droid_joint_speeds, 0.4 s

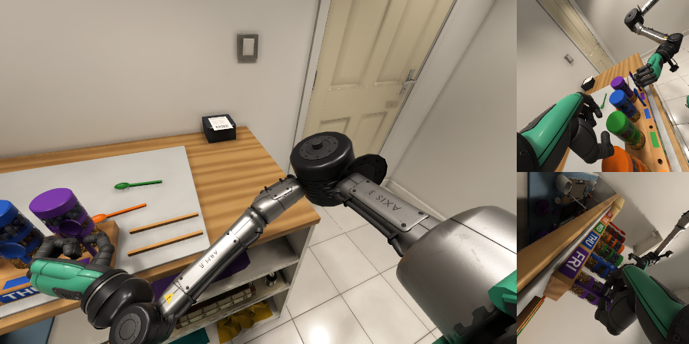R joints 91 10 -115 114 -27 -72 25, 455 162 110, 100 3 -1, -3 100 5, 0, tips 17 35 106, 19 55 108, 7 44 70, -10 41 63, -21 39 57. L joints 66 72 -34 78 122 -90 -61, 496 390 211, 8 -23 -97, -36 90 -24, 16, tips 17 -25 106, 17 -68 108, 6 -43 74, -10 -40 66, -22 -39 59. Torso joints 237. Base. Head -23 31. Camera 142 -35 441, 71 -33 -62, -38 -92 5

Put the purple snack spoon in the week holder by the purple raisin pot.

[-0.15, 0.02, 0.02, -0.07, -0.13, 0.04, -0.03, 1.00, 0.000, 0.000, 0.000, 0.000, 0.000, 0.000, 0.000, 0.000, 0.000, 0.000, 0.000, 0.000, 0.000, 0.000, 0.000, 0.01, 0.00, 0.00, 0.00, 0.00, 0.00, 0.00, 0.84, 0.000, 0.000, 0.000, 0.000, 0.000, 0.000, 0.000, 0.000, 0.000, 0.000, 0.000, 0.000, 0.000, 0.000, 0.000, -0.002, 0.000, 0.000, 0.000, 0.00, 0.00]
